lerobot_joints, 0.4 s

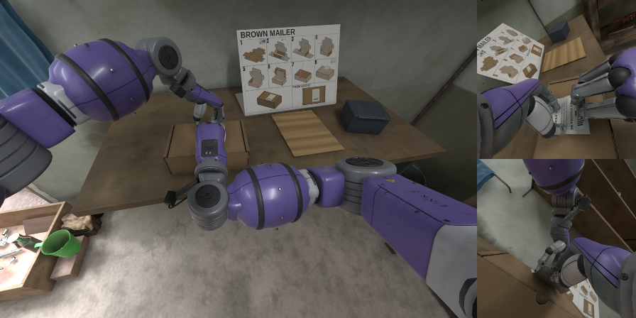R joints 87 22 -89 115 -35 -101 85, 557 -13 930, 80 -14 -59, 59 -5 81, 0, tips 15 42 124, 21 53 126, 4 54 125, -12 50 121. L joints 113 17 -78 65 90 -67 -20, 619 -13 913, -5 11 -99, -41 90 12, 30, tips 15 -24 124, 21 -69 125, 4 -69 125, -13 -70 122. Torso joints 369. Base. Camera 182 -15 1247, 66 -13 -74, -19 -98 0
{"right_j1.pos": 86.6, "right_j2.pos": 22.2, "right_j3.pos": -88.9, "right_j4.pos": 115.5, "right_j5.pos": -35.1, "right_j6.pos": -100.6, "right_j7.pos": 84.7, "right_grip.pos": 0, "right_thumb_x.pos": 14.7, "right_thumb_y.pos": 42.1, "right_thumb_z.pos": 124.0, "right_index_x.pos": 20.5, "right_index_y.pos": 52.5, "right_index_z.pos": 125.6, "right_middle_x.pos": 3.8, "right_middle_y.pos": 54.4, "right_middle_z.pos": 124.6, "right_ring_x.pos": -12.3, "right_ring_y.pos": 49.6, "right_ring_z.pos": 120.9, "left_j1.pos": 113.2, "left_j2.pos": 16.8, "left_j3.pos": -78.2, "left_j4.pos": 64.8, "left_j5.pos": 89.5, "left_j6.pos": -67.1, "left_j7.pos": -20.2, "left_grip.pos": 31, "left_thumb_x.pos": 15.0, "left_thumb_y.pos": -24.1, "left_thumb_z.pos": 124.3, "left_index_x.pos": 20.6, "left_index_y.pos": -68.5, "left_index_z.pos": 124.7, "left_middle_x.pos": 4.3, "left_middle_y.pos": -69.3, "left_middle_z.pos": 125.1, "left_ring_x.pos": -12.8, "left_ring_y.pos": -70.0, "left_ring_z.pos": 121.7, "t1.pos": 369.0, "forward.pos": 0.0, "left.pos": 0.0, "turn_left.pos": 0.0}

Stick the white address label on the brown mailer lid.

{"right_j1.pos": 86.6, "right_j2.pos": 22.2, "right_j3.pos": -88.9, "right_j4.pos": 115.4, "right_j5.pos": -35.2, "right_j6.pos": -100.5, "right_j7.pos": 84.8, "right_grip.pos": 0, "right_thumb_x.pos": 15.9, "right_thumb_y.pos": 52.2, "right_thumb_z.pos": 120.4, "right_index_x.pos": 19.9, "right_index_y.pos": 43.7, "right_index_z.pos": 121.9, "right_middle_x.pos": 4.0, "right_middle_y.pos": 52.7, "right_middle_z.pos": 124.2, "right_ring_x.pos": -12.3, "right_ring_y.pos": 49.3, "right_ring_z.pos": 120.7, "left_j1.pos": 112.7, "left_j2.pos": 16.9, "left_j3.pos": -78.3, "left_j4.pos": 64.9, "left_j5.pos": 89.2, "left_j6.pos": -66.7, "left_j7.pos": -20.2, "left_grip.pos": 31, "left_thumb_x.pos": 15.3, "left_thumb_y.pos": -24.0, "left_thumb_z.pos": 123.7, "left_index_x.pos": 21.6, "left_index_y.pos": -70.0, "left_index_z.pos": 125.7, "left_middle_x.pos": 4.3, "left_middle_y.pos": -69.9, "left_middle_z.pos": 125.0, "left_ring_x.pos": -12.8, "left_ring_y.pos": -69.9, "left_ring_z.pos": 121.7, "t1.pos": 368.9, "forward.pos": -0.1, "left.pos": 0.0, "turn_left.pos": 0.0}
